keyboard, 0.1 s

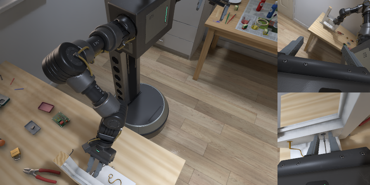R -186 817 220, -36 72 -60, -85 0 52, 27. L 330 517 849, -40 39 -83, -91 -26 32, 110. Camera 974, 0 80 60, 100 0 0

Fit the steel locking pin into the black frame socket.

R> d3 r4 w5 z2
